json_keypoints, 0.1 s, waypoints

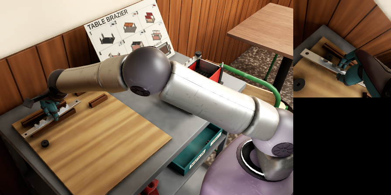R 710 275 49, 0 0 -100, 100 0 0, 17, tips 14 30 125, 24 61 126, 7 63 125, -10 42 56, -22 41 51. Base. Camera -28 526 738, 54 -53 -65, -71 -71 0
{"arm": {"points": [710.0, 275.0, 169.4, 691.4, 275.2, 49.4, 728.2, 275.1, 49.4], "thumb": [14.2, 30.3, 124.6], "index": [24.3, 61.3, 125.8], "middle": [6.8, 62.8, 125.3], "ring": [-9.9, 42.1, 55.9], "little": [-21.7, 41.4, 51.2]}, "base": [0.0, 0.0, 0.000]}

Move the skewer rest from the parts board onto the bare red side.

{"arm": {"points": [700.9, 259.9, 251.8, 690.0, 260.2, 131.8, 711.8, 260.1, 131.8], "thumb": [16.8, 50.1, 118.5], "index": [21.9, 50.9, 122.6], "middle": [6.2, 54.9, 122.2], "ring": [-10.0, 42.7, 55.7], "little": [-21.3, 41.4, 51.1]}}
